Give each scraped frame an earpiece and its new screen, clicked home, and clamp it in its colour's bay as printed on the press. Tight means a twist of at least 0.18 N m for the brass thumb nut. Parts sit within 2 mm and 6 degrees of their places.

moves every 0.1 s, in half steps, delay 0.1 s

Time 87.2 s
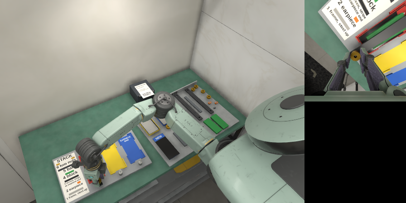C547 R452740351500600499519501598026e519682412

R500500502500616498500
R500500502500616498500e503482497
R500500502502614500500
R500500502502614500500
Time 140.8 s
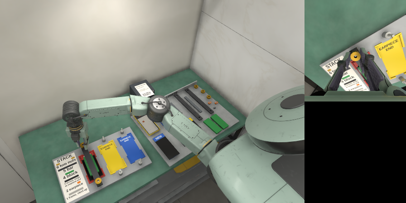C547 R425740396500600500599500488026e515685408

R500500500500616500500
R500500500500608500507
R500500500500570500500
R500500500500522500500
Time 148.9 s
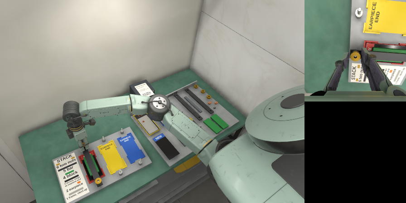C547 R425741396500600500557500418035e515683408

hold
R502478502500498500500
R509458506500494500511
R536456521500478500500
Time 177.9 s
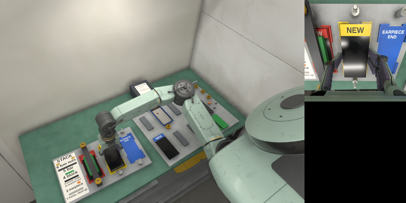C547 R461745387500600500586500551070e543677426

R500514500
R500508500
hold
hold
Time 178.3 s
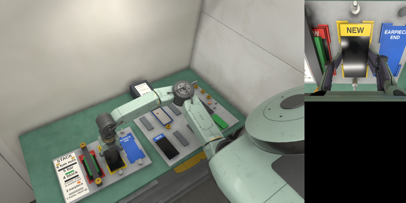C547 R461748387500600500586500551070e542679427

R500502500500500500506
hold
hold
hold
hold
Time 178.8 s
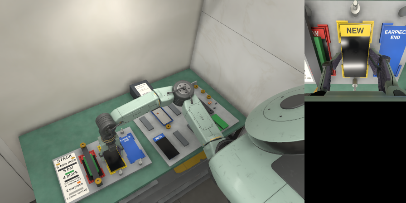C547 R461748387500600500586500551076e542679427

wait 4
R500492500
R500488500
R498490500
R500496500
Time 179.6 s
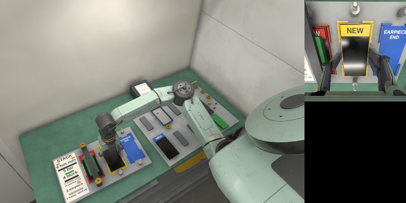C547 R461747387500600500586500551076e542678427

hold
hold
R500500500500500500470
hold
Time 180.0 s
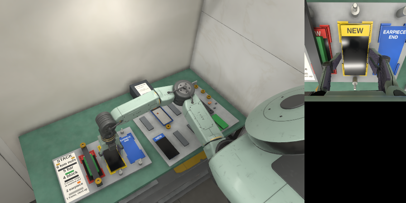C547 R461746387500600500586500551076e543678427

hold
hold
hold
hold
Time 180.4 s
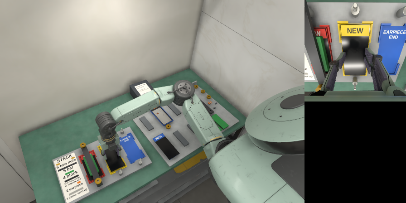C547 R461746387500600500586500551049e542678427

hold
R500504500
R500510500
R500514500
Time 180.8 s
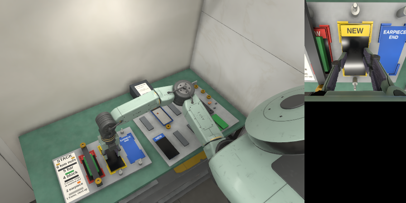C547 R461747387500600500586500551046e542678427

R500518500
R500524500
R500528500
hold
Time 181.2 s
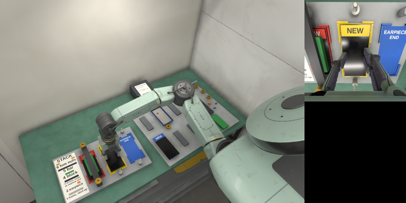C547 R461747387500600500586500551047e542678427

hold
R500504500
R504478501498502500504
R517448506500506502500
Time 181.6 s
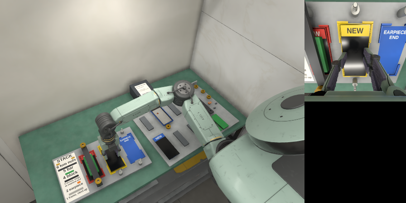C547 R461747387501600500586499551046e542678426

R540430515500512502514
R568450526500520500500e571474520
R589476534500528500514
R600490539498530500500
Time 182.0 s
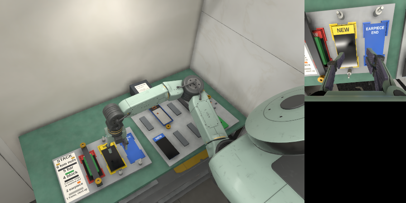C547 R472736391500600500591500541061e551672428

R604492540498530498517
R604494540500532498500e609508518
R602494539500532498513e609526516
R604494540498532498500e615522508
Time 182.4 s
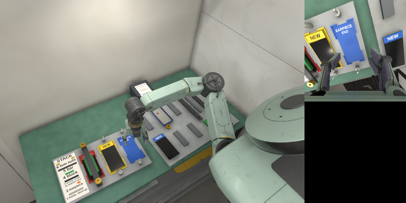C547 R493734399499600500598501519081e574670433

R604496540498532498513e616508493
R604496540500532498500e618502484
R604498540500532498510
R602498539498532498500
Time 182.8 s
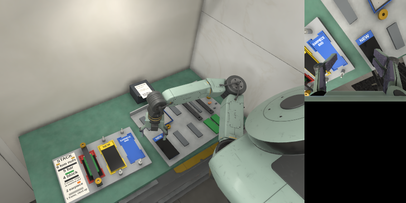C547 R514733407499600500600501497098e599673432

R604500540498532500506
R602500539500530500500
R602502539500530498503
R604502540500532498500e598518436
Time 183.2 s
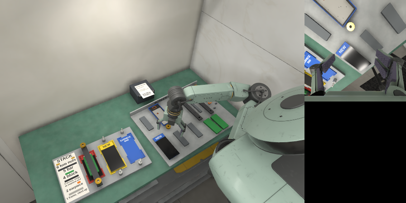C547 R536733416499600500597501474106e624675423

R602504539500532498500
R600506539500530498500
R601506541500532498500
R602506539500532498500
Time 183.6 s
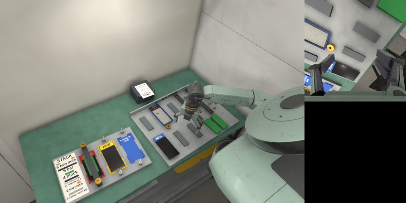C547 R558733424499600500588501452108e645679408

R602508539500530498500
R602508539500530498500e551524429
R602508539500532500500e542522432
R598508539500530500500e535516436
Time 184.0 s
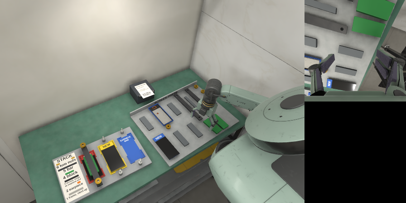C547 R579735432500600500575500434108e658683392

R592508537500528498500
R566516525500520498500
R538524515500512498500
R515518507
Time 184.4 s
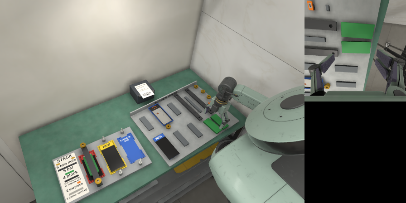C547 R596738438499600500562500422108e664686380

hold
R498500500
hold
hold
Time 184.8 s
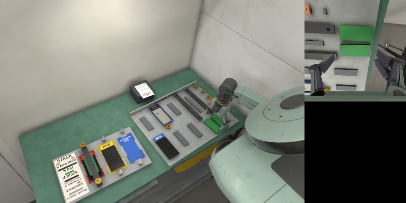C547 R597739439500600500561500421108e664687379

hold
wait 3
R500520500
R500540500
R500550500
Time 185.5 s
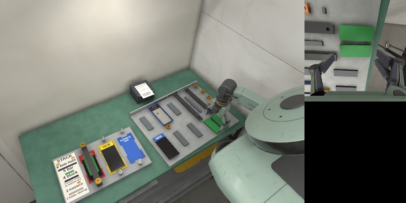C547 R597742439500600500561500421108e664688379

R500544500
R500538500
R500528500
R500514500
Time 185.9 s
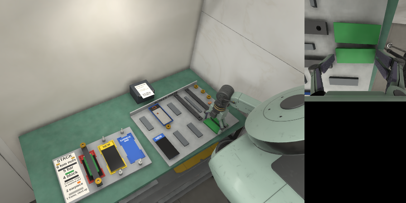C547 R597751439500600500561500421108e665692379

hold
hold
R500500500500500500494
hold
hold
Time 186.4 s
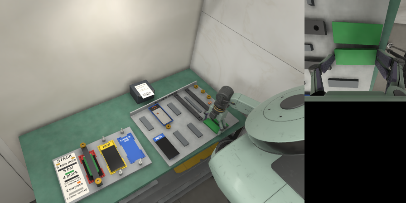C547 R597752439500600500561500421106e665693379

hold
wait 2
R500476500
R498450500
R485430495500490500500
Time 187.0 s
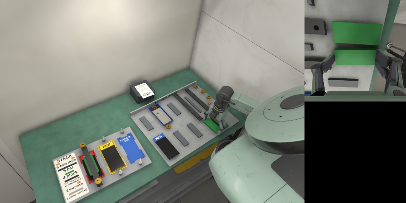C547 R597750439500600500561500421104e665692379

R468428487500480500500e487472520
R453444481500470500500
R445470479500464500500
R441486479498462500500
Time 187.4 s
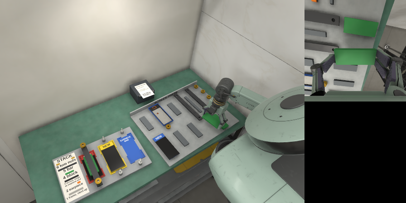C547 R591737437500600501571500429104e663686383

R440494476498462500500
R442496477500462500500
R440496476500462502500
R439496478500462502500
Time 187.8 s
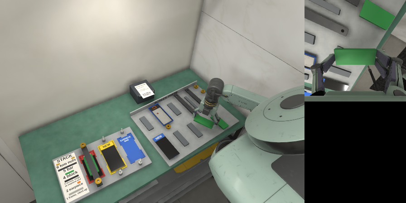C547 R579735432501600500587500452104e658685391

R441496479500462500500
R442496477500462500500
R442496477500464502500
R440496476500462502500
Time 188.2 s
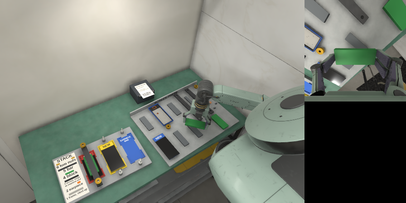C547 R566734427501600500597499478104e652683401

R441496479500462500500e456504551
R441496479500462500500
R441496479500464500500
R442496477500464502500
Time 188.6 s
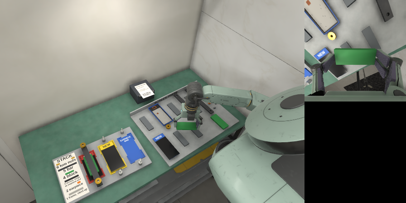C547 R553733422500600500600500506104e642683412

R442498477500462502500
R442498477500462500500
R442498477500462500500
R442500477500464500500
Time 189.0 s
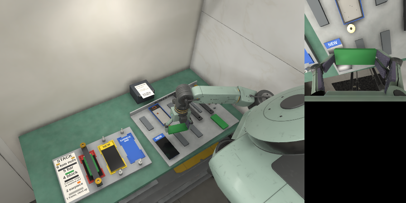C547 R541732418500600500595500532104e631682421

R443500479500464502500
R441500479500462502500
R442500477500462500500
R442500477500464500500
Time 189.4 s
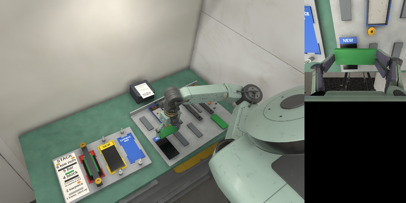C547 R529732413500600500582500557104e617682428

R441500479500464500500
R439500478500462502500e427512523
R439500478500462502500e430512519
R442502477500462502500
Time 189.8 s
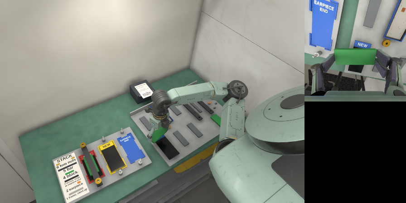C547 R516732408501600500564500577104e602682434

R444502477500462500500
R442502477500462500500
R441504479500462500500
R442504477500464502500
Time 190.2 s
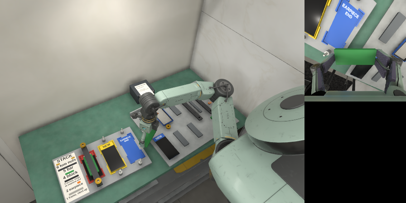C547 R504733403501600500540500592104e587683436

R442504477500464502500
R441504479502462502500
R441504479502462502500
R442504477500462500500
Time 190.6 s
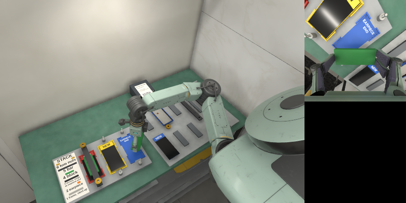C547 R491734399500600500513500599104e573684436

R440504476500462500500
R440504476500462502500
R442504477500464502500
R441504479500464502500
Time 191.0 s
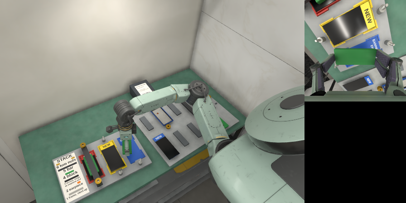C547 R479735394500600500485500599104e559685434

R441506479500464500500
R441514479500462500500
R448524478502464502500
R464536486502478502500
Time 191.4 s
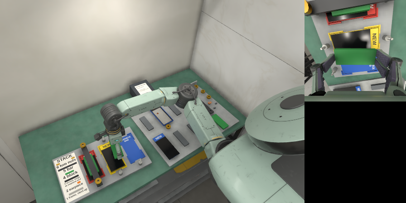C547 R466737389501600500459501591104e546686430

R483540492500490502500e484526496
R496528499e496522501
hold
R500500500
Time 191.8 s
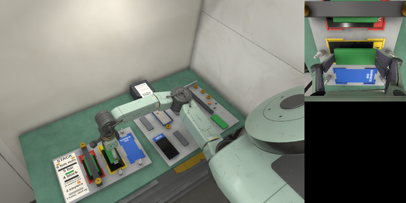C547 R461744387500600500449500586104e541691429

hold
hold
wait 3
R500512500500498500500
R500522500
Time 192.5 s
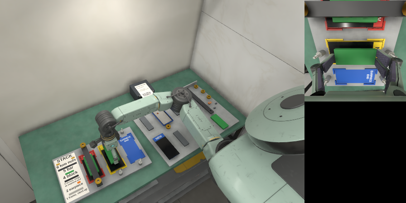C547 R461744387500600500450500586104e541691429

R500524500
R502518500
R502510500
hold
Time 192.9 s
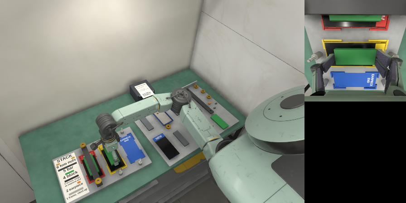C547 R461748387500600500449500586104e542693429

hold
R500502500500500500508
hold
hold
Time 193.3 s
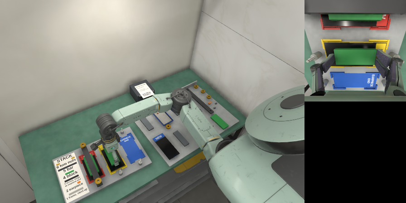C547 R462749387500600500449500586106e542693429

hold
hold
hold
R500476500
R502448502500502500495
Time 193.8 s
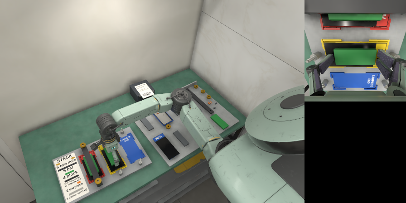C547 R462748387500600500449500586112e542694429

R512428511502506500500
R525424524500510500483
R548442544500520500500
R568464562500530500479
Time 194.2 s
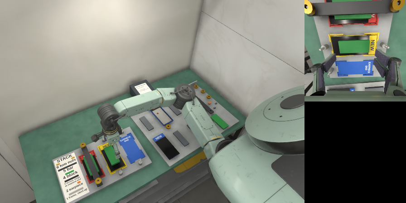C547 R465734390499600500454500589098e545687430

R580482573500534498500
R581490576498534498476e597506526
R582492574498534500500e598500518
R582494574500536500480e605472507
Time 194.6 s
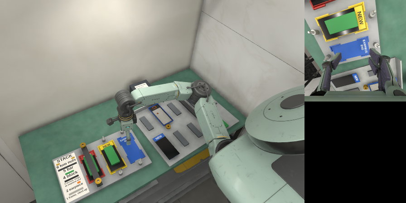C547 R482730405499600500477500597072e563685435

R583492576500536498500e605462499
R583494576500536498485e599480496
R581496576500536498500e594498494
R583496576500536498487
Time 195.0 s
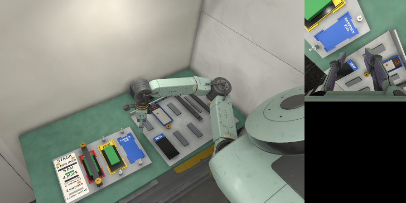C547 R499729421500600500503500600050e585680436

R581498576500534500500
R581500576500536500493
R583502576500536498500
R583502576500536498497
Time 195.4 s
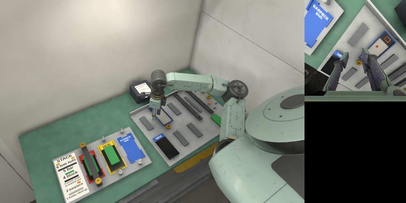C547 R516728437499600500529500596036e604681433

R583504576500536498500
R580506573500534500500
R581508576500534500500
R582508574500534498500
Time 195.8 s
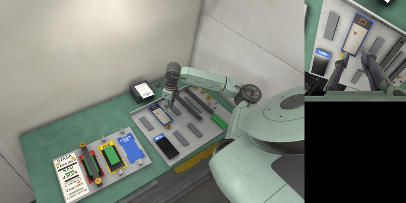C547 R534729453499600499552501585034e618682428

R584508574500536498500
R580508573502536498500e537514482
R578508573502534500500e528512486
R574510570500532500500
